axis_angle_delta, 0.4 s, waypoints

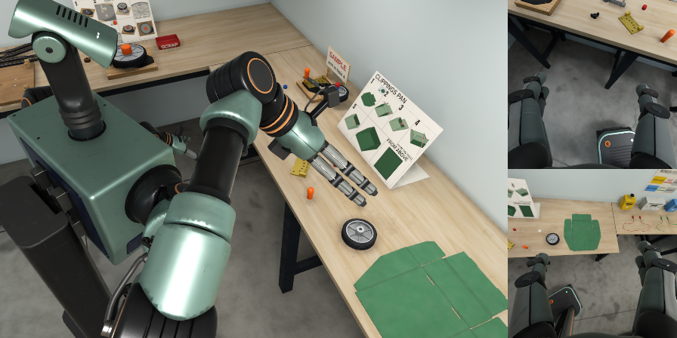R 284 -416 1568, 51 -44 -74, -47 -86 19, 126, tips 0 -75 146, 12 74 147, -12 74 147. L 485 253 1045, 70 -10 -71, -15 -99 0, 126, tips 0 75 145, 12 -74 147, -12 -74 147. Base. Camera -148 -624 2032, 51 48 -71, 68 -73 0

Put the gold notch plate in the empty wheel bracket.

right position: -1.6 -0.1 0.2; rotation: -0.34 -0.94 -0.04 0.3
left position: -1.0 -0.1 0.4; rotation: -0.36 -0.93 -0.11 0.5; index: 0.0 0.0 0.0; middle: 0.0 0.0 0.0
base: 2.3 0.8 -2.7
